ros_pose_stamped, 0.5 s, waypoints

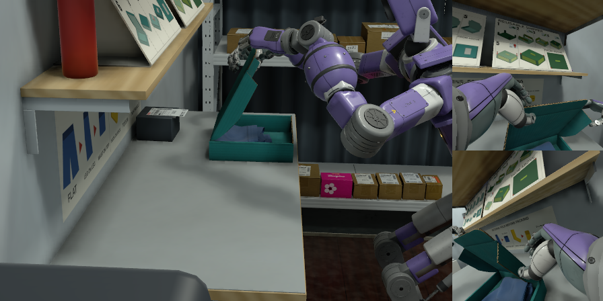R 600 -209 197, 7 89 -46, 93 10 34, 36, tips 15 21 125, 21 72 125, 4 72 125, -13 73 122. L 562 62 295, 31 -71 -63, -90 1 -44, 24, tips 15 -28 124, 21 -66 125, 4 -68 125, -12 -67 122. Base. Camera 514 1906 655, 6 -94 -33, -100 -7 1
right_pose: {position: {x: 0.6004, y: -0.2095, z: 0.1968}, orientation: {x: -0.501, y: -0.691, z: -0.444, w: 0.272}}
right_gripper: {position: 0.0359}
right_thumb: {thumb_x: 0.0147, thumb_y: 0.0212, thumb_z: 0.1245}
right_index: {index_x: 0.0211, index_y: 0.0721, index_z: 0.1252}
right_middle: {middle_x: 0.0036, middle_y: 0.0721, middle_z: 0.1251}
right_ring: {ring_x: -0.0130, ring_y: 0.0727, ring_z: 0.1217}
left_pose: {position: {x: 0.5624, y: 0.0620, z: 0.2947}, orientation: {x: 0.572, y: -0.699, z: 0.412, w: 0.118}}
left_gripper: {position: 0.0240}
left_thumb: {thumb_x: 0.0153, thumb_y: -0.0282, thumb_z: 0.1237}
left_index: {index_x: 0.0211, index_y: -0.0663, index_z: 0.1251}
left_middle: {middle_x: 0.0040, middle_y: -0.0681, middle_z: 0.1249}
left_ring: {ring_x: -0.0124, ring_y: -0.0669, ring_z: 0.1219}
base: {forward: 0.0000, left: 0.0000, turn_left: 0.000}

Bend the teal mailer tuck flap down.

right_pose: {position: {x: 0.6002, y: -0.2090, z: 0.1964}, orientation: {x: -0.501, y: -0.691, z: -0.444, w: 0.272}}
right_gripper: {position: 0.0354}
right_thumb: {thumb_x: 0.0148, thumb_y: 0.0212, thumb_z: 0.1245}
right_index: {index_x: 0.0211, index_y: 0.0722, index_z: 0.1251}
right_middle: {middle_x: 0.0037, middle_y: 0.0719, middle_z: 0.1251}
left_pose: {position: {x: 0.5637, y: 0.0340, z: 0.2908}, orientation: {x: 0.572, y: -0.700, z: 0.412, w: 0.116}}
left_gripper: {position: 0.0219}
left_thumb: {thumb_x: 0.0154, thumb_y: -0.0287, thumb_z: 0.1238}
left_index: {index_x: 0.0211, index_y: -0.0655, index_z: 0.1250}
left_middle: {middle_x: 0.0040, middle_y: -0.0658, middle_z: 0.1249}
left_ring: {ring_x: -0.0124, ring_y: -0.0659, ring_z: 0.1219}
base: {forward: 0.0002, left: 0.0000, turn_left: 0.000}
